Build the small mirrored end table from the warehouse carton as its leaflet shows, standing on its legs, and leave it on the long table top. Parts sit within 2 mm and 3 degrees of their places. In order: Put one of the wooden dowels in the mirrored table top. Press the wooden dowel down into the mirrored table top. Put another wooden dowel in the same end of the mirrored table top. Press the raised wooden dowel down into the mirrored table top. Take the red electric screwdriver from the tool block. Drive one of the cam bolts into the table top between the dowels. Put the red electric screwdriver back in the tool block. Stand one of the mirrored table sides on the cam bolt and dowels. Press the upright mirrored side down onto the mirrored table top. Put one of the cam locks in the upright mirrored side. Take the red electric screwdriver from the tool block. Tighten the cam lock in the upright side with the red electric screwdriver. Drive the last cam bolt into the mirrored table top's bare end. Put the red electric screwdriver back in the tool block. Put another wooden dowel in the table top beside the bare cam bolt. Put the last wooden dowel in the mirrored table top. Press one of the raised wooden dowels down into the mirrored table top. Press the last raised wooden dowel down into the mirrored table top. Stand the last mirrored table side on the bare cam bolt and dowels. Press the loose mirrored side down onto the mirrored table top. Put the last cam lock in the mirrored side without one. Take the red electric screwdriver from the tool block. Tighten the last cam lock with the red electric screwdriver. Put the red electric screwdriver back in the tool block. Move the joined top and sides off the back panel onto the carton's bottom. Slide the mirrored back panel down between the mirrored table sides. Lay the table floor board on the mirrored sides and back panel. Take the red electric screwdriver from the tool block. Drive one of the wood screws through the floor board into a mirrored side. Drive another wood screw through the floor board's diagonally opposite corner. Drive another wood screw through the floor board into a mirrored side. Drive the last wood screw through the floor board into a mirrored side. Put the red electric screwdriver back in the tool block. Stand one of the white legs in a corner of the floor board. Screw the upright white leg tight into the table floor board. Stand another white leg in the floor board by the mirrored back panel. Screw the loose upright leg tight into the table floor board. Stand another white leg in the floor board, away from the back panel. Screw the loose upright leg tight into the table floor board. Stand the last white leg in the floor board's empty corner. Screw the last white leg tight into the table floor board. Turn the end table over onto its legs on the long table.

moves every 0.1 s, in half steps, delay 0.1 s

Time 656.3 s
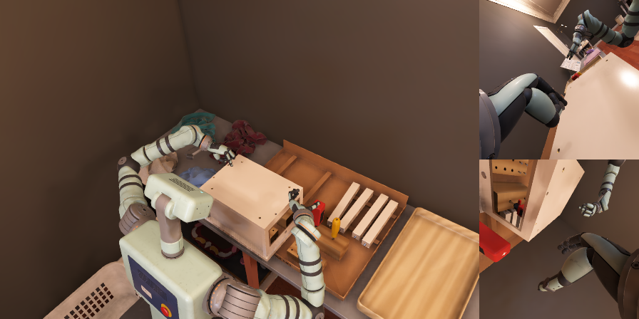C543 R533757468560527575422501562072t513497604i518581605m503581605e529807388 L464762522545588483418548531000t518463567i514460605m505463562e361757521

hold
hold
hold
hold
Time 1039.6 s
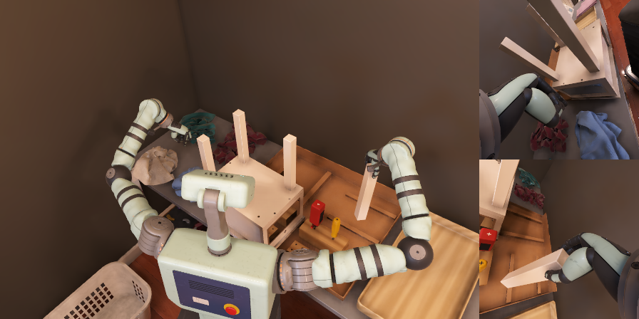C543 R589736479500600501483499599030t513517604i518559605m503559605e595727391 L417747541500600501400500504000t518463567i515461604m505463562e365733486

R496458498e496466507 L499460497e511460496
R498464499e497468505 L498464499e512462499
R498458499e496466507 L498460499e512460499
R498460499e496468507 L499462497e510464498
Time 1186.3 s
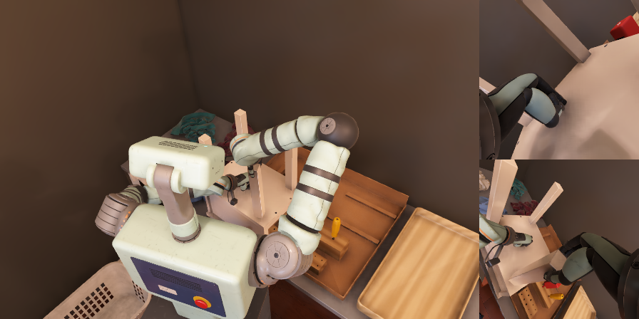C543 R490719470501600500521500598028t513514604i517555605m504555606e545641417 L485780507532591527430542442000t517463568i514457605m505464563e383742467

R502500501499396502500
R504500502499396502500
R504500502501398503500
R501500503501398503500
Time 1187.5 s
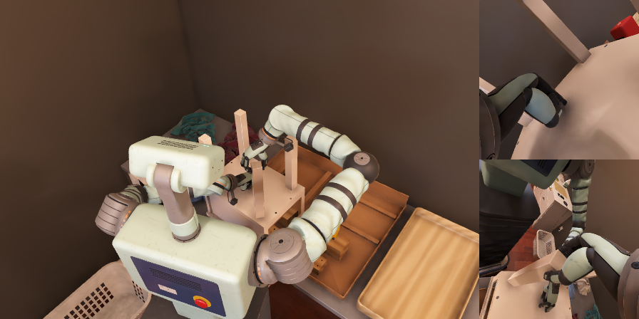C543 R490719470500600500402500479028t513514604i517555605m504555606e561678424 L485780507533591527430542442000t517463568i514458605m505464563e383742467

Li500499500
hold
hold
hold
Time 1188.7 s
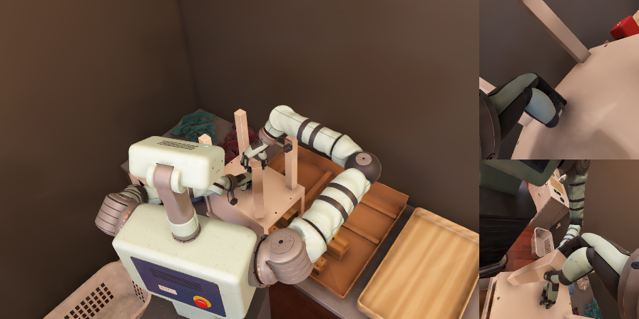C543 R490718470500600500401500486028t513514604i518555606m503555606e562677423 L485780507532591527430542442000t517463568i514457605m505464563e383742467

R500496500498518499500
R500496500498518499500
R499496502501518498500
R499496502501518498500
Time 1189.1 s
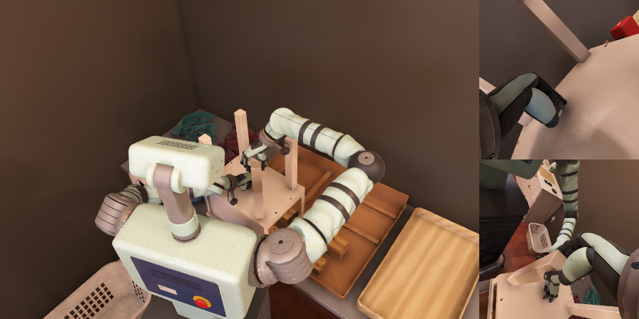C543 R490718470501600500400501500028t513514604i518555606m503555606e563675421 L485780507532591527430542442000t517463568i514457605m505464563e383742467

R499496502500518500500
R499496502500518500500 Li500499500
R498496499498516499500
R500496500498512499500
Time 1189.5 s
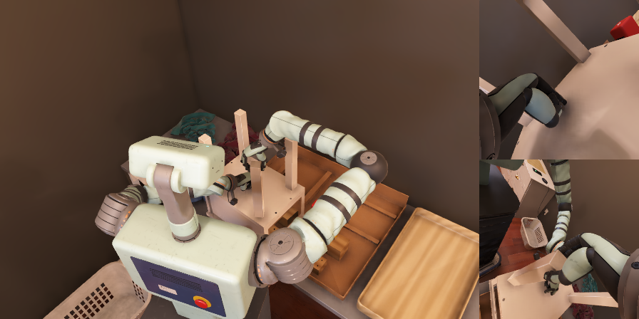C543 R490718470502600500401502514028t513514604i518555606m503555606e564673419 L485780507532591527430542442000t517463568i514457605m505464563e383742467

R500498500500508500500
R500496500
R500496500500502500500
hold
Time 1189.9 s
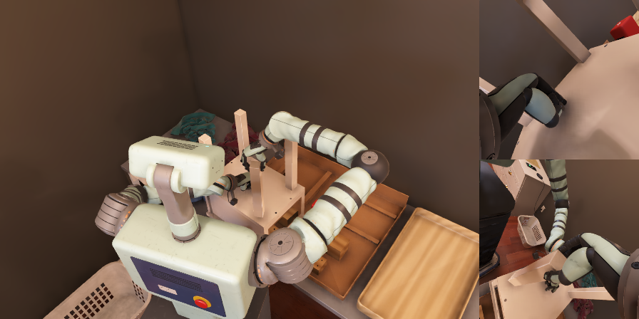C543 R490718470502600499402502519028t513514604i518555606m503555606e564672419 L485780507532591527430542442000t517463568i514457605m505464563e383742467

hold
hold
hold
hold
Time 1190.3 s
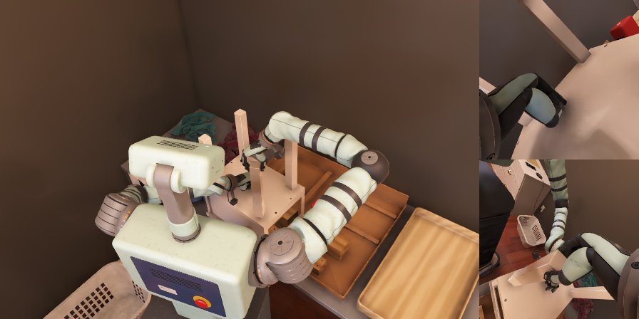C543 R490718470502600499402502519028t513514604i518555606m503555606e564672419 L485780507532591527430542442000t517463568i514457605m505464563e383742467

hold
Li500498500
hold
hold
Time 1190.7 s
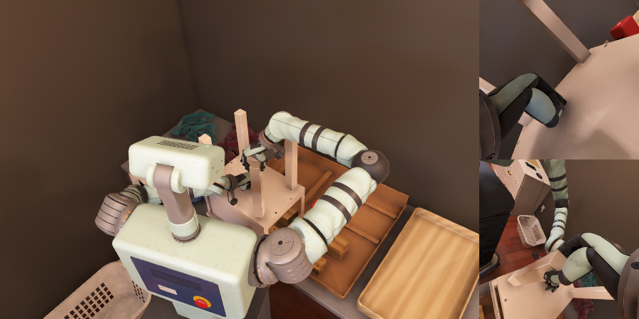C543 R490718470502600499402502519028t513514604i518555606m503555606e564672419 L485780507532591527430542442000t517463568i514457605m505464563e383742467

hold
R499496502
hold
hold
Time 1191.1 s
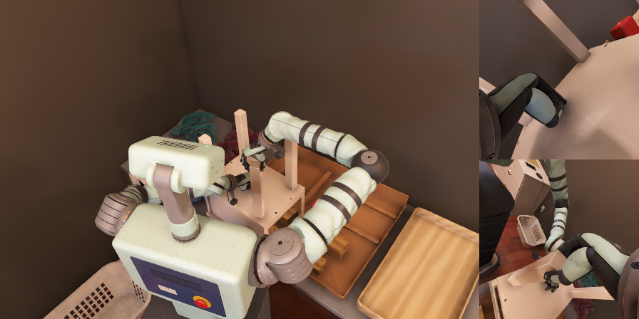C543 R490718470502600499402502519028t513514604i518555606m503555606e564672419 L485780507532591527430542442000t517463568i514457605m505464563e383742467

R502498501 Li499499500
hold
R501496503
R501496503
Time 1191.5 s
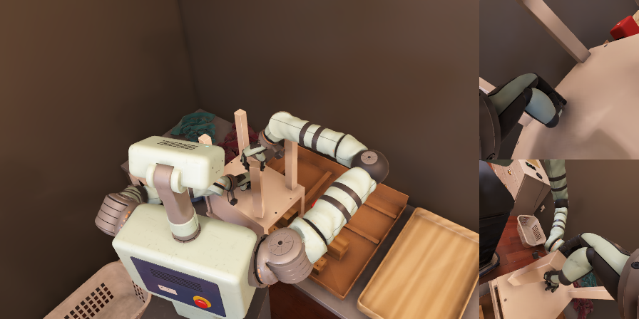C543 R490718471502600499402502519028t513514604i518555606m503555606e564672419 L485780507532591527430542442000t517463568i514457605m505464563e383742467

R502498501
hold
R500498500
R500500500
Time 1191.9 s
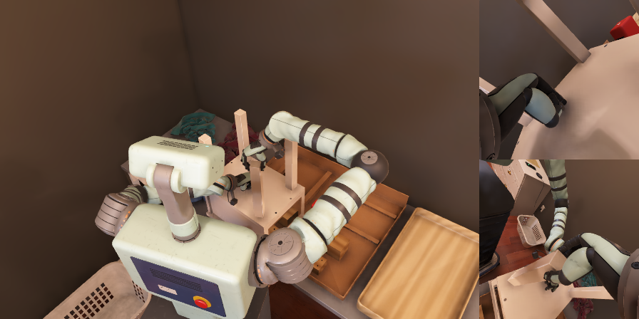C543 R490718471502600499402502519028t513514604i518555606m503555606e564672419 L485780507532591527430542442000t517463568i514457605m505464563e383742467

hold
hold
hold
hold
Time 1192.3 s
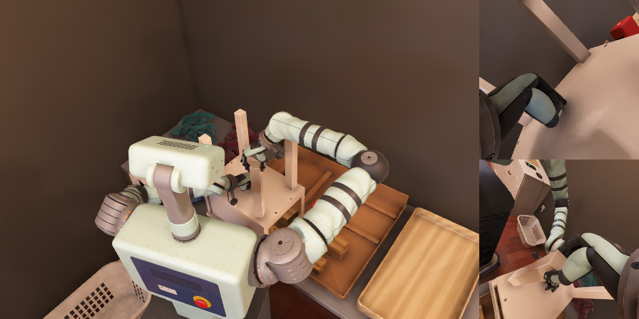C543 R490718471502600499402502519028t513514604i518555606m503555606e564672419 L485780507532591527430542442000t517463568i514457605m505464563e383742467

hold
hold
Li500499500
R502496501
hold
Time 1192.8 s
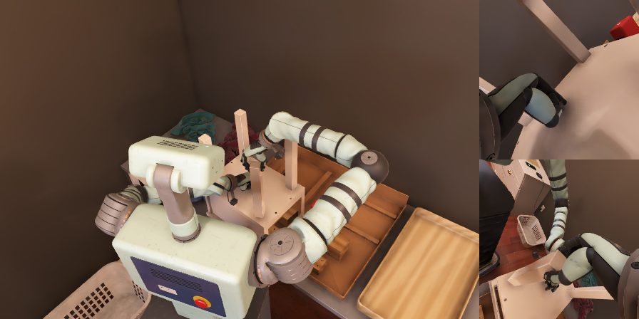C543 R490718471502600499402502519028t513514604i518555606m503555606e564672419 L485780507532591527430542442000t517463568i514457605m505464563e383742467

R502498501
hold
hold
hold
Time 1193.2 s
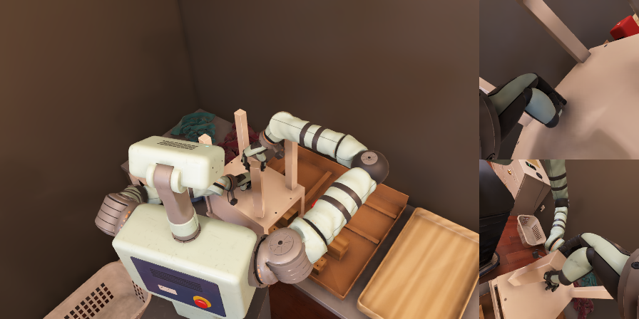C543 R490719471502600499402502519028t513514604i518555606m503555606e564672419 L485780507532591527430542442000t517463568i514457605m505464563e383742467

hold
hold
R502498501
hold
R500498500
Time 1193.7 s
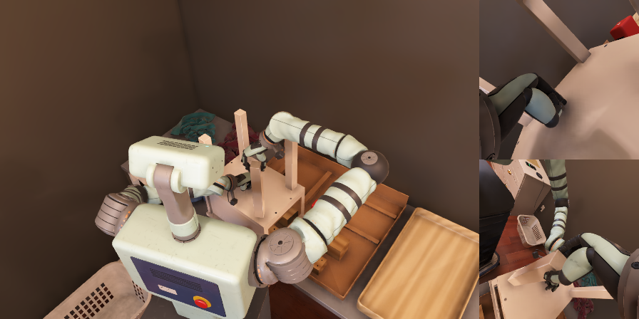C543 R490719471502600499402502519028t513514604i518555606m503555606e564672419 L485780507532591527430542442000t517463568i514457605m505464563e383742467

R500500500
hold
hold
hold
hold
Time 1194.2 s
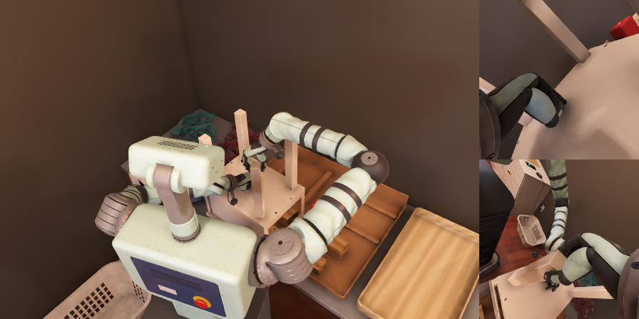C543 R490719471502600499402502519028t513514604i518555606m503555606e564672419 L485780507532591527430542442000t517463568i514457605m505464563e383742467

hold
hold
Rt502526493i499485495m501490495
hold
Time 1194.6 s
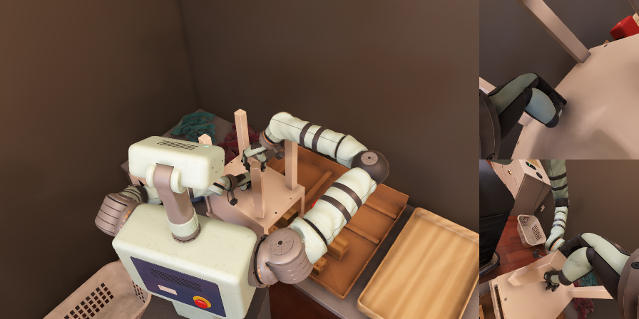C543 R490719471502600499402502519028t513514604i518555606m503555605e564672419 L485780507532591527430542442000t517463568i514457605m505464563e383742467

hold
R499498502 Li500500499
R499496502
hold
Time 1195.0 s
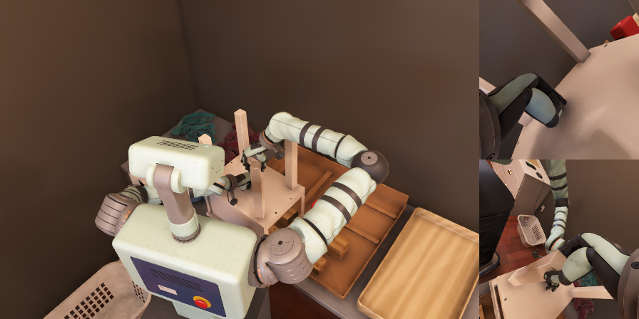C543 R490719471502600499402502519028t513514604i517555606m504555605e564672419 L485780507532591527430542442000t517463568i514457605m505464563e383742467

R500496500
hold
hold
hold
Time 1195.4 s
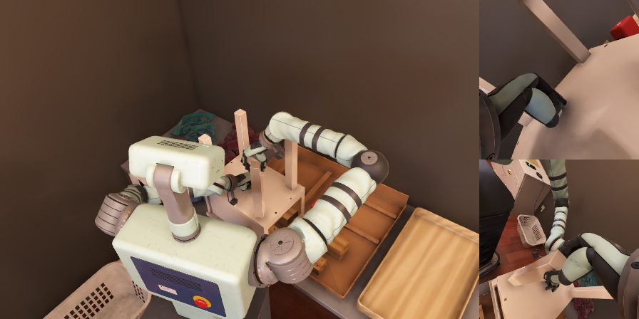C543 R490719471502600499402502519028t513514604i517555606m504555605e564672419 L485780507532591527430542442000t517463568i514457605m505464563e383742467

hold
hold
Li500499500
hold
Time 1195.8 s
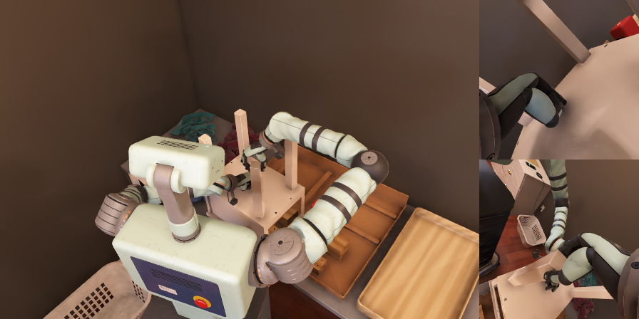C543 R490719471502600499402502519028t513514604i517555606m504555605e564672419 L485780507532591527430542442000t517463568i514457605m505464563e383742467

R501498498
hold
hold
hold
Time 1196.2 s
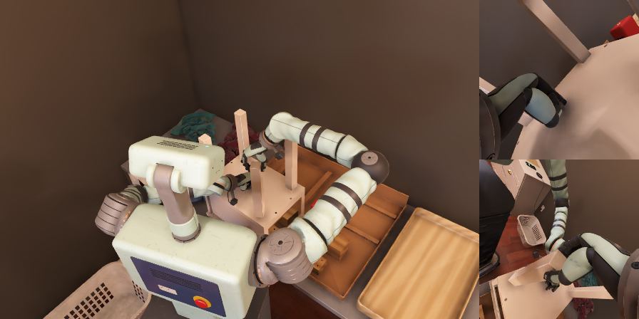C543 R490719471502600499402502519028t513514604i517555606m504555605e564672419 L485780507532591527430542442000t517463568i514457605m505464563e383742467

R500500500
R500500500500496500500
R500500500500490500500
R499500502500486500500
R499502502500484500500
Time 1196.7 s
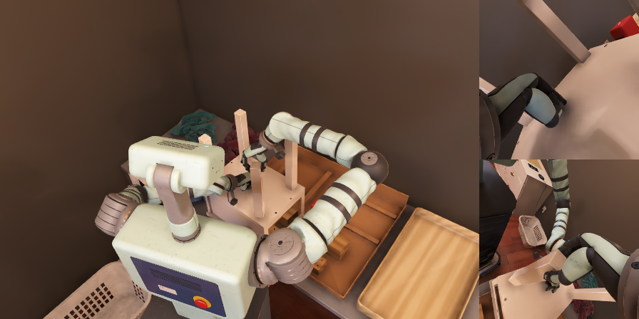C543 R490719471502600499401502516028t513514604i517555606m504555605e564673419 L485780507532591527430542442000t517463568i514457605m505464563e383742467

R500502500500482500500
R500502500500482500500
R502502501500484500500
R502502501500484500500
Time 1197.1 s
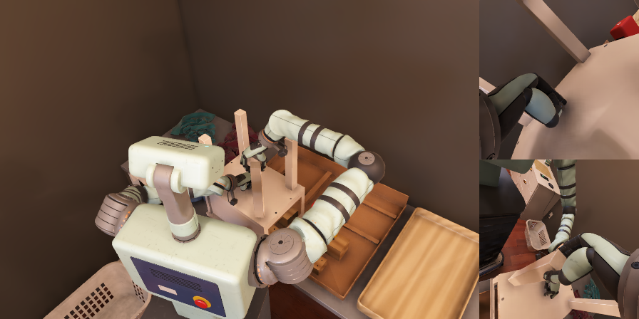C543 R490719471502600500400502503028t514514604i517555606m504555605e563675421 L485781507532591527430542442000t517463568i514457605m505464563e383742467

R500502500500486500500
R500502500500490500500
hold
hold
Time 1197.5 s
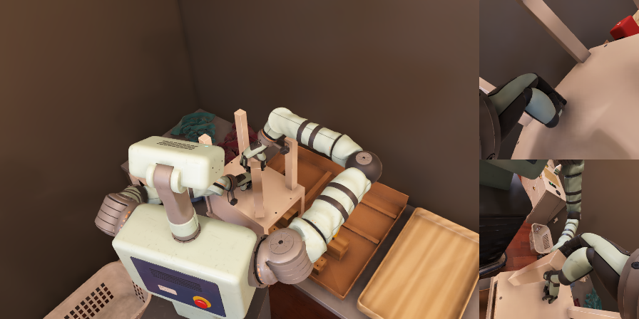C543 R490719470502600500400502493028t514514604i517555606m504555605e562676423 L485781507532591527430542442000t517463568i514457605m505464563e383742467

hold
Li500500499
hold
hold
hold
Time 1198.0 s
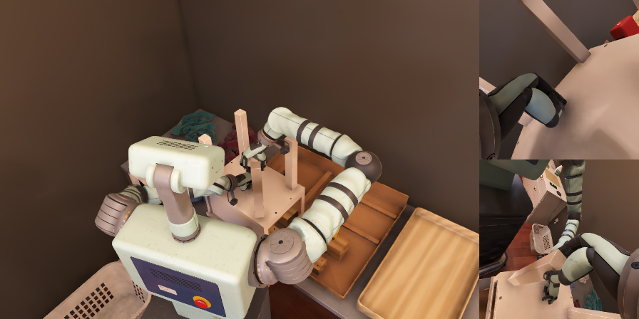C543 R490719470502600500400502492028t514514604i517555606m504555605e562676423 L485781507532591527430542442000t517463568i514457605m505464563e383742467

R500498500
R500496500
R502496501500506500500
R501496503500534500500e512478481
R501496503500566500500
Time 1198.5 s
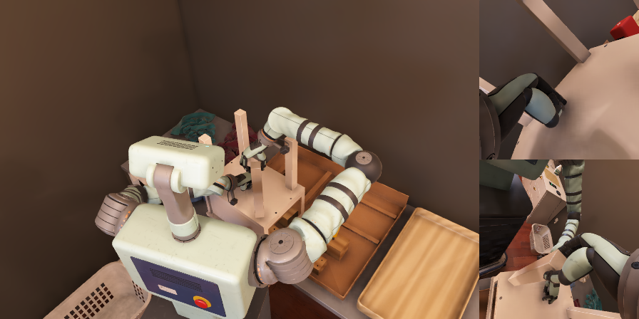C543 R490719470502600500400502494028t514514604i517555606m504555605e562676423 L485780507533591527430542442000t517463568i514457605m505464563e383742467

R502496501499580502500
R502496501499582502500
R503496504500582500500
R503496504502582501500
